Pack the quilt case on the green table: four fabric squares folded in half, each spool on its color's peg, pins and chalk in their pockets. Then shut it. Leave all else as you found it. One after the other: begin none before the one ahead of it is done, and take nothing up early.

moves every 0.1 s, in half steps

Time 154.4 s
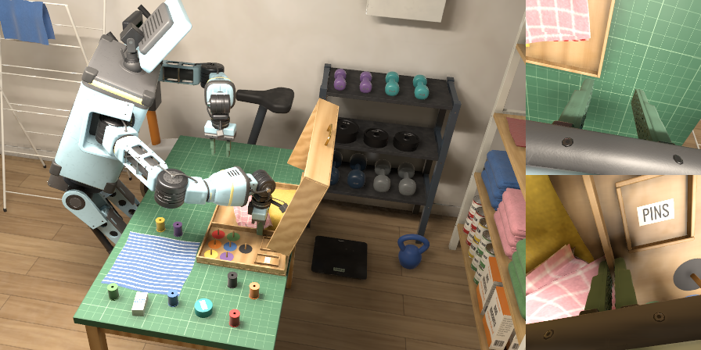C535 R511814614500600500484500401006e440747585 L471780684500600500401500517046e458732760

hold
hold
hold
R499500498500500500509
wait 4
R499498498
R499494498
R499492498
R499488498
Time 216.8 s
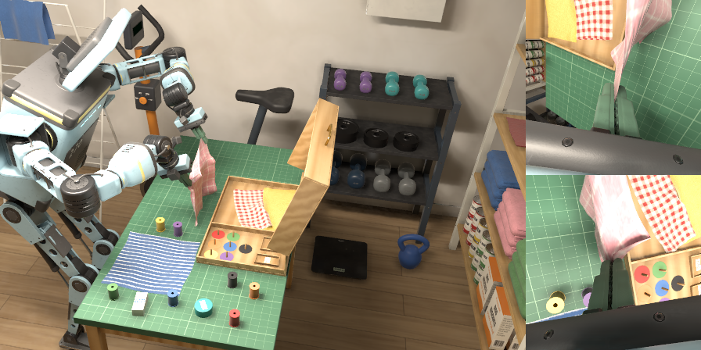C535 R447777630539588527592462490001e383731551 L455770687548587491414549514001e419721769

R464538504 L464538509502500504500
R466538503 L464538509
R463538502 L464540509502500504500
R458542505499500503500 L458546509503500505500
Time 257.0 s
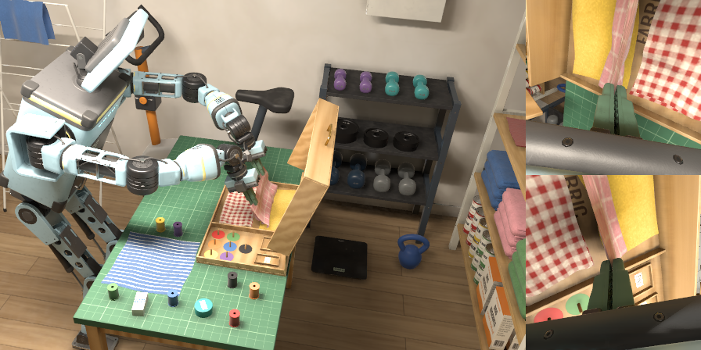C535 R505793628543590493589457485002e418738588 L510793673543590493411543514002e442736738

R465516506 L465516506
R466518503 L467518505
R467522505 L467522505
R467522505 L467522505
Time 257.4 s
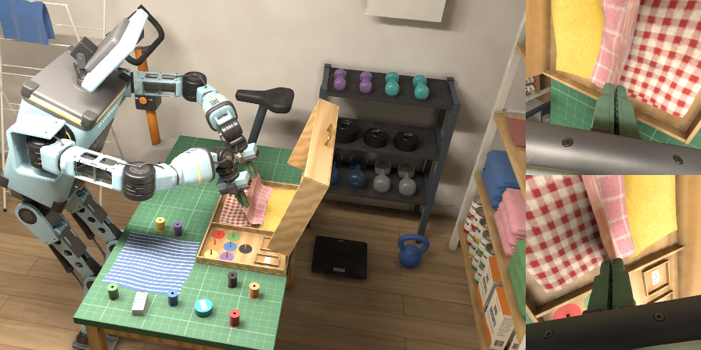C535 R497798629542591493589458485002e417739582 L503798674542591493411542515002e441737743

R465522506 L468522507
R467522505e493502481 L468522507
R467524505 L467524505
R467524505 L467524505
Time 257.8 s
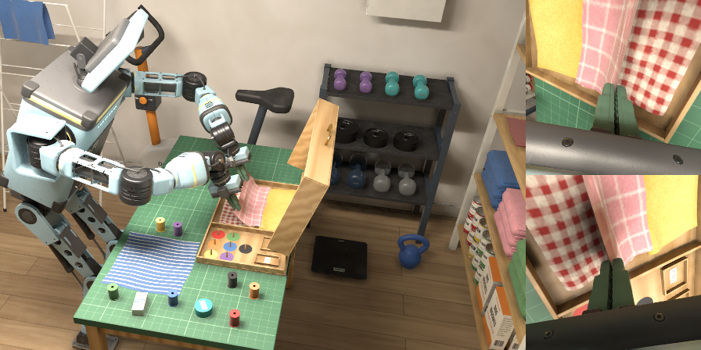C535 R490803630542590493589457485002e415741578 L495802675542591493411542515002e441739748

R467526505 L469526504
R469526504 L470528506e495506513
R469526504 L470526506e497504512
R470526506 L469524504
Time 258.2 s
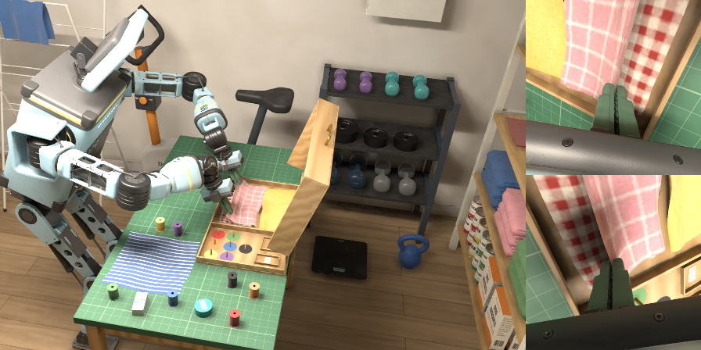C535 R483808632542591493589457485002e413743575 L489808676542591493411542515002e440741750

R471526505 L470526503
R483512502 L484514503
R494506501
hold
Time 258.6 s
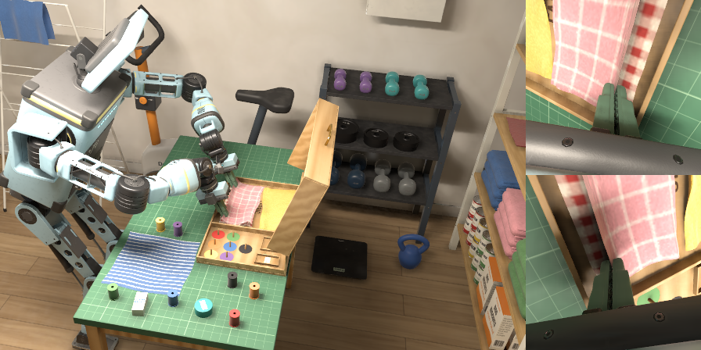C535 R480811632542591493589457485002e413745574 L485811677542591493410542515002e439743752

R500500500 L500500500
hold
R497500499
R494500501
R492500502500500500507 L498500501500500500507
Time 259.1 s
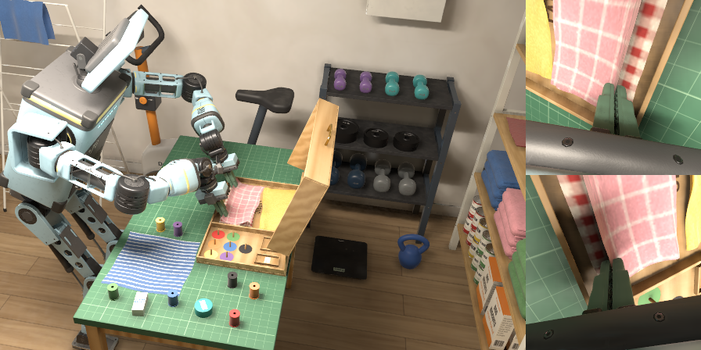C535 R479811632542591493589458485002e412745574 L485811677541591493410542515002e439743752

hold
L500498500
R500498500500500500497
hold
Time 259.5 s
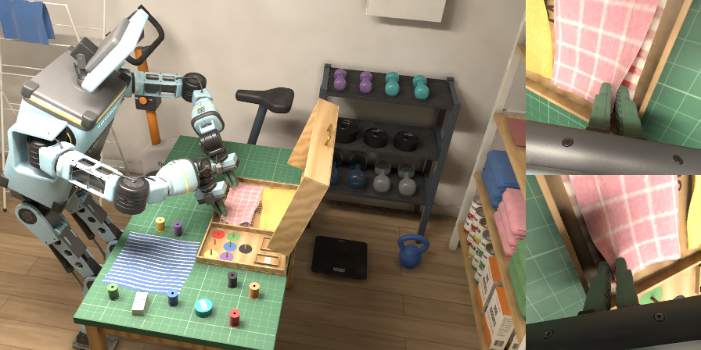C535 R479811632542591493589458485008e412745573 L485811677541591493410542515008e439743752

R500500500500500500505
hold
hold
R500500500500500500507 L500500500500500500506
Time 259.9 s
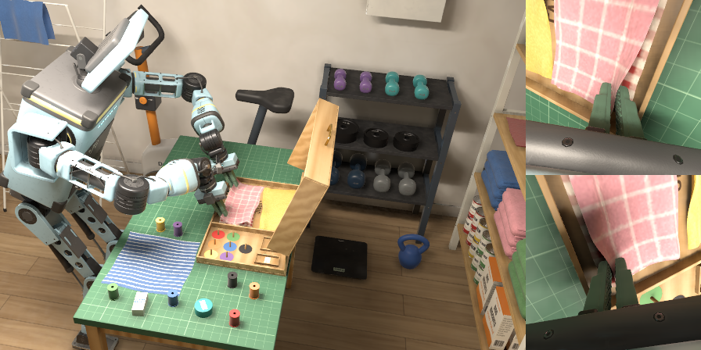C535 R479811632542591493589458485007e412745573 L485811677541591493410542515008e439743752

hold
R500498500
hold
hold
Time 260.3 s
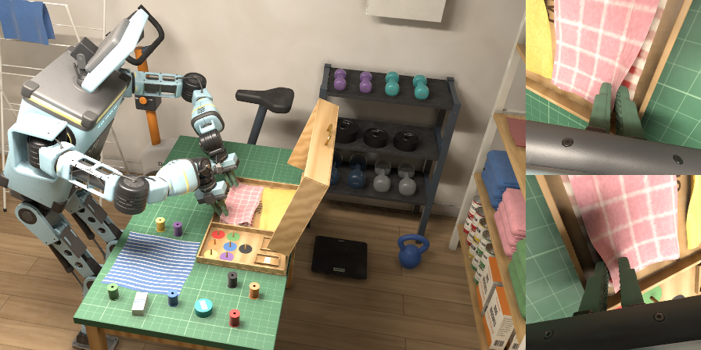C535 R479811632542591493589458485014e412745573 L485811677542591493410542515013e439743752

hold
R498496501 L497496499
R494488501 L492488502
R489482501 L488482503
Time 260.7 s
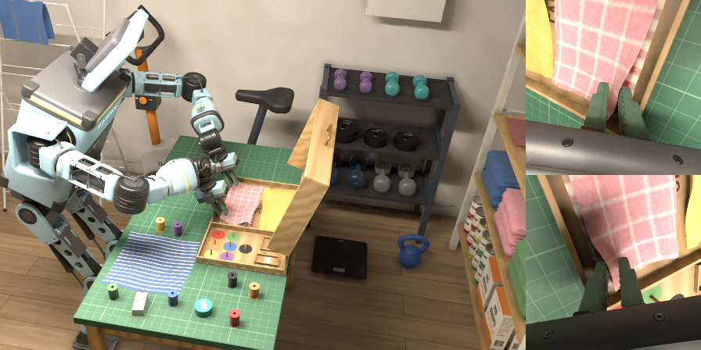C535 R478809632542591493589458485014e412745573 L484810677541591493410542515014e439742753

R487482502 L487480502500500500503
R488476503502500504509 L487476502499500503509
R487462502502500508500 L486462503501500506500
R487452502501500511513 L486452503503500510507
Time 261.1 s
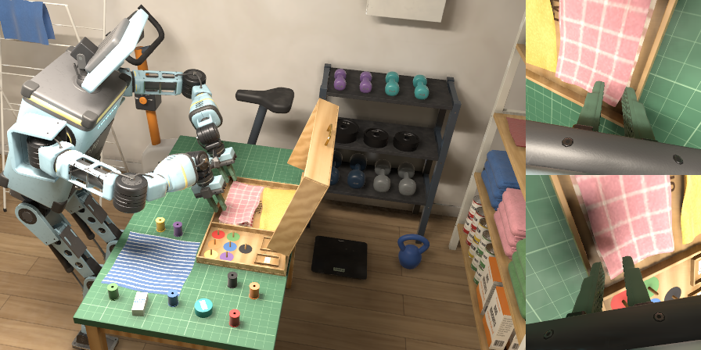C535 R475804633539592494590460485023e412742572 L481804677540592493410540515023e439739754

R486448503501500511500e501466497 L483450502502500513500
R487454495503500514508e500468496 L487454495503500514508
R492462479503500521500 L491462482503500521500
R495470467503500525508 L491468469504500527508
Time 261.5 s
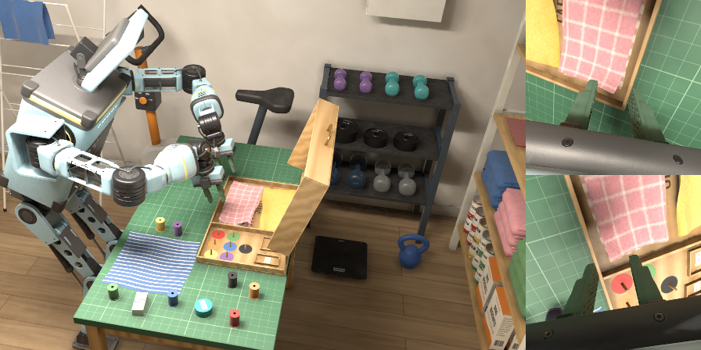C535 R473794632531595495594469484038e412736571 L479794677531595495406531515038e440733752

R496468464504500527500 L491468464504500527500
R496474473504500522500 L493476472503500521500
L498488487501500511500
R499498498
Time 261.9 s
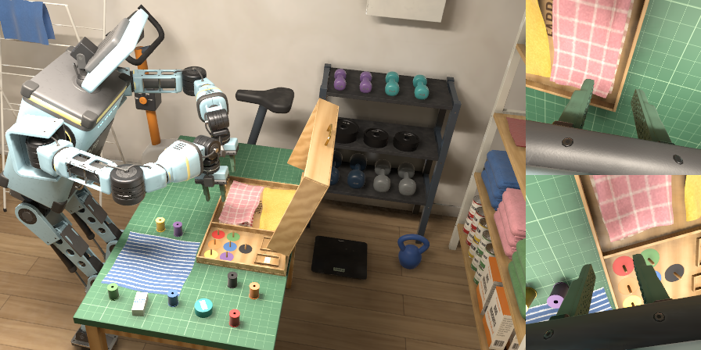C535 R472788626514599498598486484046e411733570 L477788670514599497402514516046e441731744

hold
hold
hold
B501497500
B501493500
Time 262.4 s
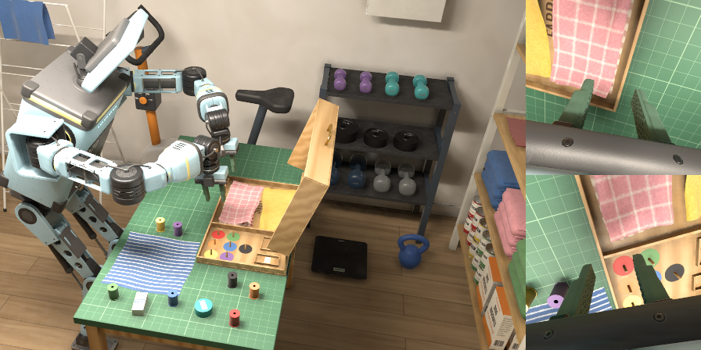C535 R472788625514599497598486484046e411733569 L477788670514599497402514516046e441731743

L499500498 B502489500
B502485500
B503482500
B503479500
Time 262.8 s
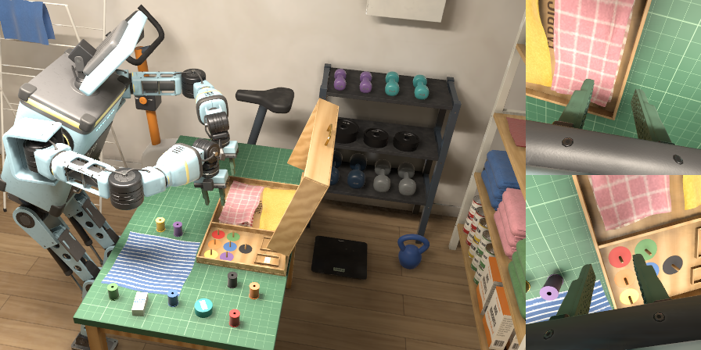C535 R471788619514599498598486484046e411733563 L477788664514599497402514516046e441731737

B504476500
B504473500
B504470500
B505468500
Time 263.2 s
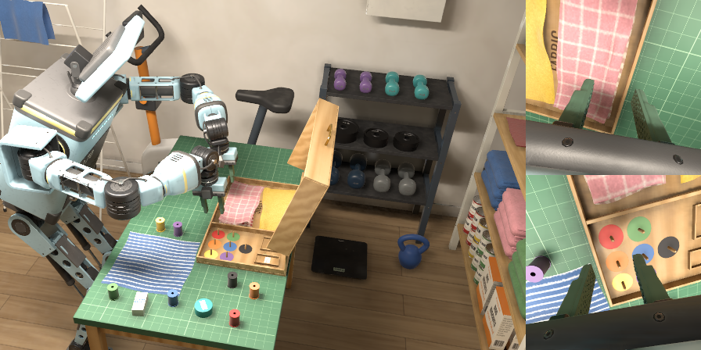C535 R471788607514599498598486484046e411733551 L477788652514599497402514516046e441731725

B505466500
B505465500
B506463500
B506462500
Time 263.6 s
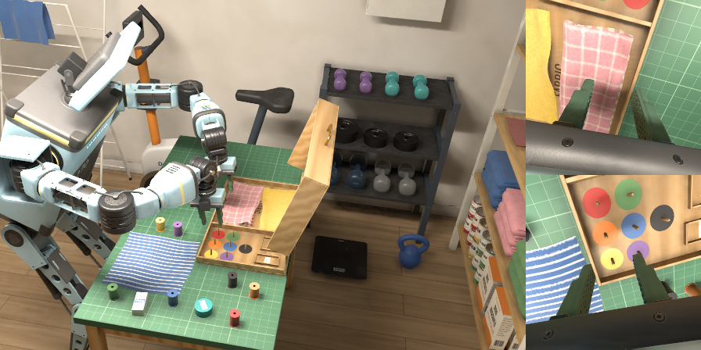C535 R471788594514599498598486484046e411733535 L477788638514599497402514516046e441731710

B506462499
B506462499
B506462500
B505464500
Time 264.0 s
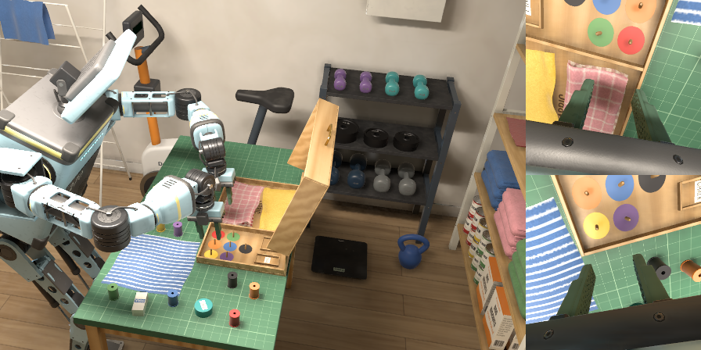C535 R471788574514599498598486483046e411733518 L477788619514599497402514516046e441731692

B505465500
B505466500
B505467500
B505470500
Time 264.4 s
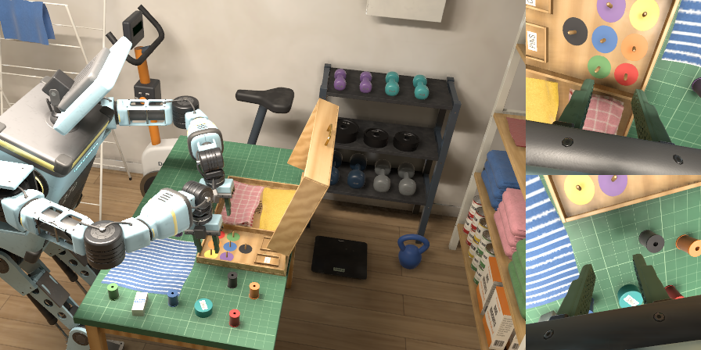C535 R471788561514599498598486483046e411733503 L477788605514599497402514516046e441731677

B505472500
B504475500
B503478500
B503481500
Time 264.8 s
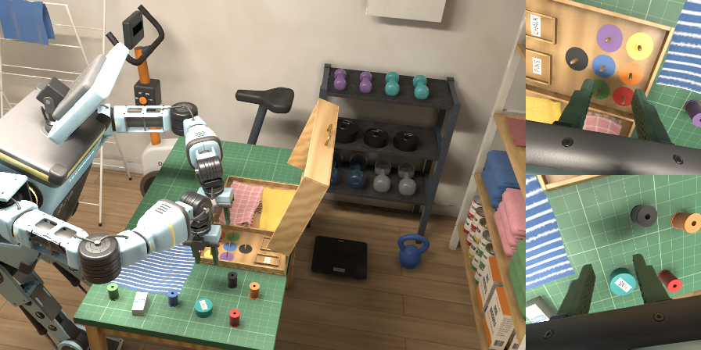C535 R471788547514599498598486483046e410733491 L477788592514599497402514516046e441731666

B502484500
B502488500
B501492500
B501495500
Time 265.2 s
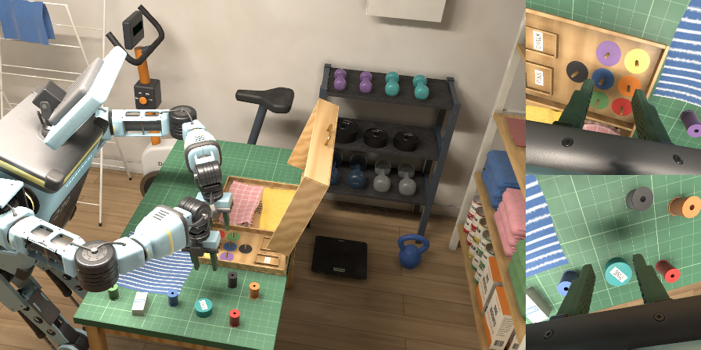C535 R471788541514599498598486483046e410733486 L476788586514599497402514516046e441731660

hold
hold
hold
R464508509501500502500 L464508509501500502500
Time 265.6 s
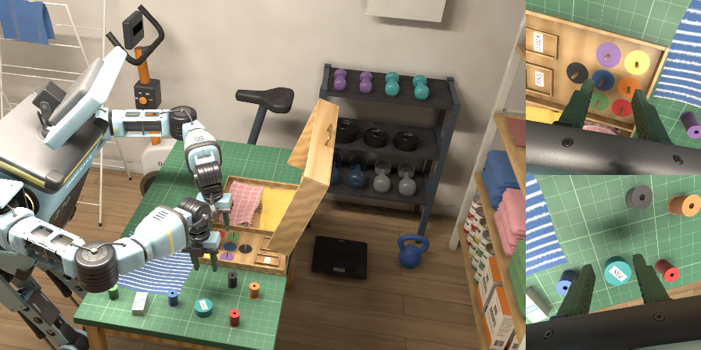C535 R471788541514599498598486483046e410733485 L476788586514599497402514516046e441731659

R428516517500500504500 L430516516500500504500
R414518520501500506500 L417518521501500506500
R417516521501500506500 L417516521
R418518520501500506500e489506483 L418520520501500506500
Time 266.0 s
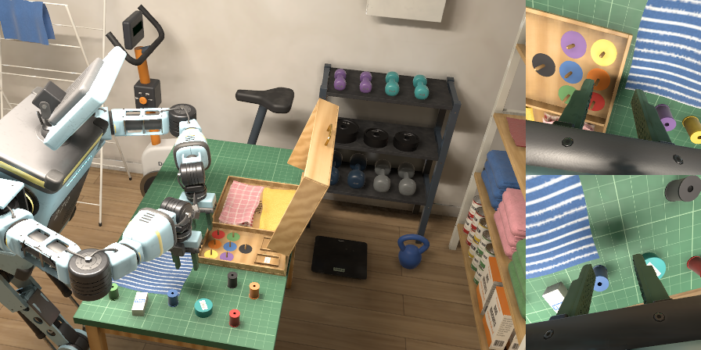C535 R454792545510599498598489483046e407736480 L460792590511599498402511516046e439733667

R418518520501500506500e491504486 L420520519501500506500
R417518521501500506500e492508488 L418518520503500505500
R418518520502500508500 L420516519503500505500
R418518520502498508500 L420520519501500506500
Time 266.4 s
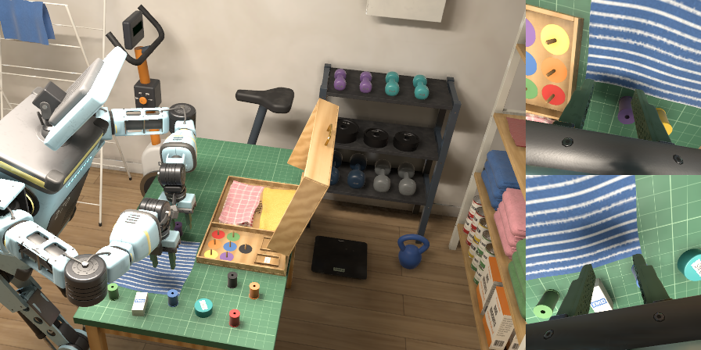C535 R436796550506600499598494483046e406738477 L442796594507600499402507516046e438736672

R421518521501498506500 L422522518501500506500e495508513
R443526515501500506500 L442528513502500508500
R463534507501500506500 L465532506502500508500
R473538504501500506500 L475538503501500506500
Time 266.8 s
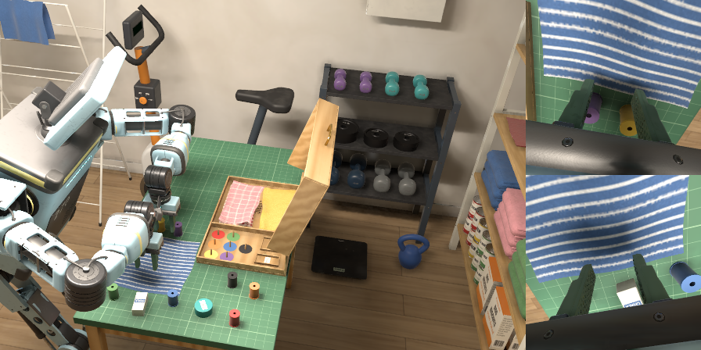C535 R423802553502600500599498484046e405742477 L429802597502600500401502516046e437739674

R476534505 L477534502500500504500
R484520503501500502500 L486520503
R494506501 L495508503501500502500
L500500500
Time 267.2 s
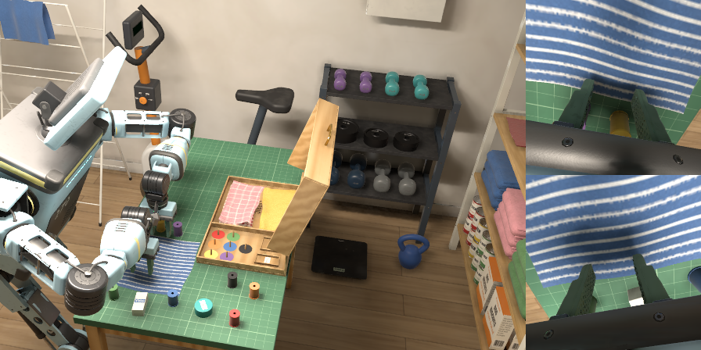C535 R419807553500600500599500484046e404745477 L425807598499600500401499516046e437742674

hold
hold
hold
R501516497 L501516497
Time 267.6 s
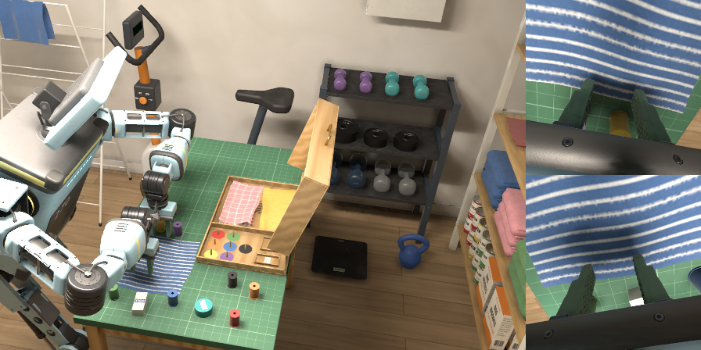C535 R419807553500600500599500484046e404745477 L426807598499600500401499516046e437742674

R502532495500502500500 L500532496500502500500
R501538493 L500538496500504500500
R502534495500502500500 L502534495
R501528497 L501528497
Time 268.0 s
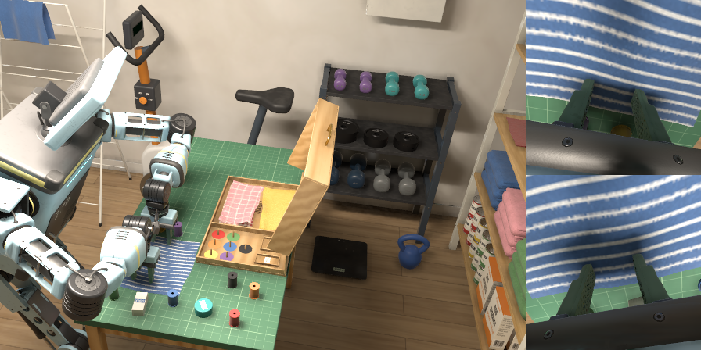C535 R419815552500600500598500482046e403749477 L426815597499600500402499518046e437746672

R500520500 L500520500
R500516500e501500502 L500516500
R500514500 L500516500
R500510500 L500510500
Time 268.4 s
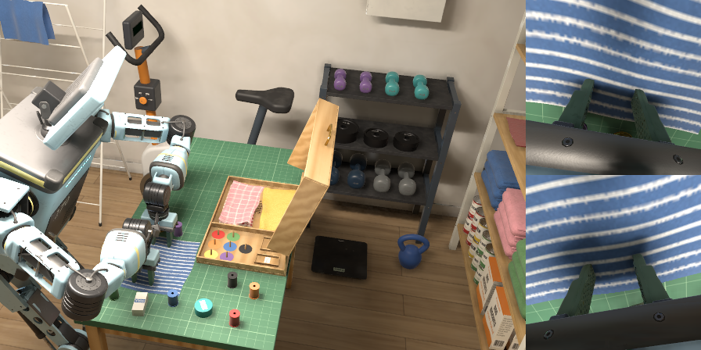C535 R419817552501600500598499482046e403750477 L426817597499600500402499518046e436748672

L500510500
hold
hold
R500510500501500502490 L500510500500500500490
R500510500501500502490 L500510500500500500490
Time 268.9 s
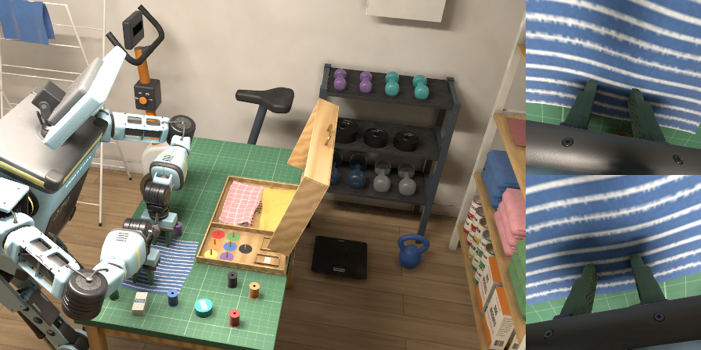C535 R420817552501600500598499482041e403750477 L426817597499600500402499518038e436748672

R499510498501500502490 L500510500500500500490
R499510498501500502490 L500510500500500500490
R497510499501500502490 L501510502500500500490
R497510499501500502490 L501510502500500500490
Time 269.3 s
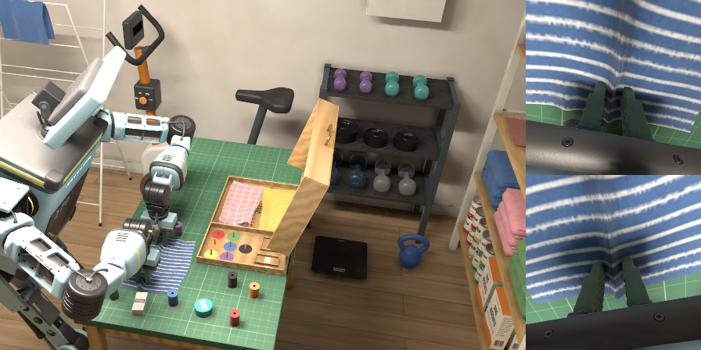C535 R420817552501600500598499482018e403750477 L425817597499600500402499518018e436748672

R497510499501500502490 L503510501502500499490
R499510498501500502491 L503510501502500499491
R499510498501500502494 L503510501500500500495
hold
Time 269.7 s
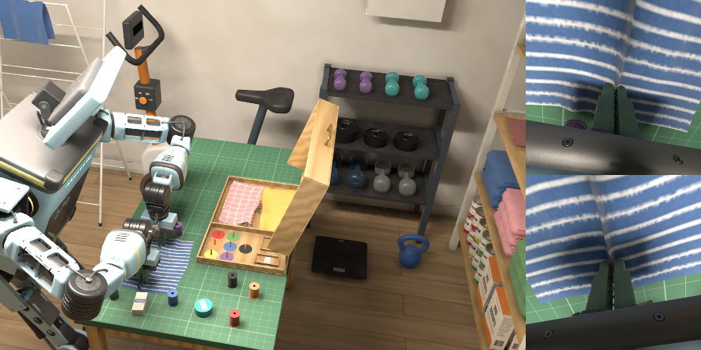C535 R420817552500600500598500483004e403750477 L426817596499600500402499518002e436748672

R499510498498502501495
hold
R499510498501500502500
hold
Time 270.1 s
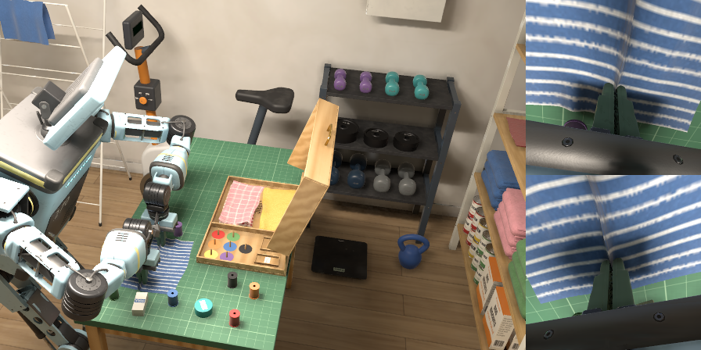C535 R419817552500600500598500482002e403750477 L426817596499600500402499518002e436748672

hold
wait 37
R500492500 L501490502
R500472500 L501472502
R502456499 L500456500
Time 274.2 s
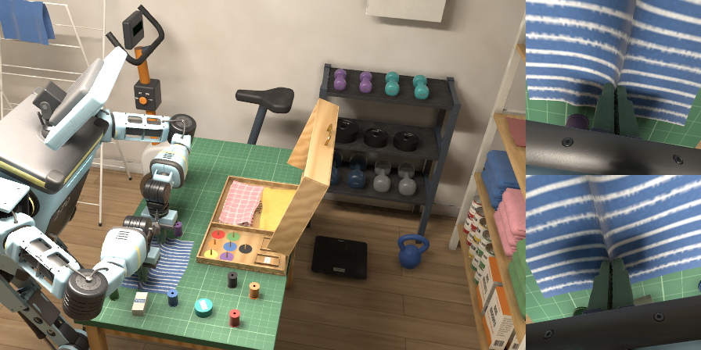C535 R420813552500600500598500482002e403749477 L426813597499600500402499518002e437747673

R500452500 L498452501
R500450500 L500450500e504466500
R504448498500498500500 L504446500500498500500
R506446499 L504444500
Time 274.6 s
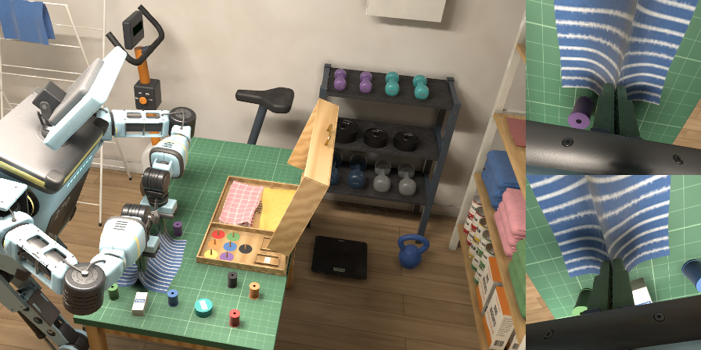C535 R420803552500600501598500482002e404743476 L426803597499600500402499518002e437740673

R504444500498498501500 L504444500502498499500
R504444500 L504446500502498499500
R506444499499498498500 L506446499499498498500
R516446497499498494500e502462499 L514446497499500494500
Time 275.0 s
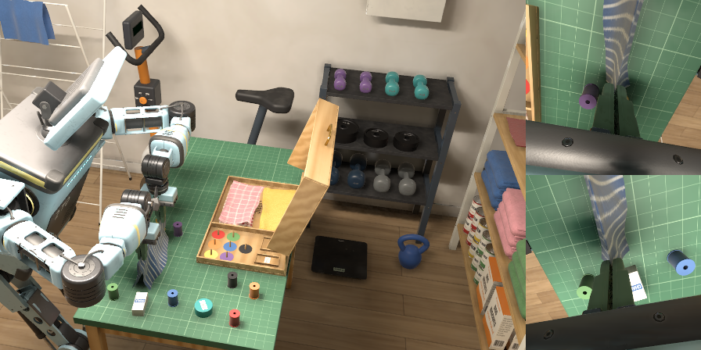C535 R422789552501600500599499484002e405736476 L428789597501600500401501516002e438734673

R525446497498500492500e501460497 L525444497499500489500
R529446495497502490500 L529444495499500489500
R530444494498500487500 L529444495499500489500
R529444495498500487500 L529444495498500487500
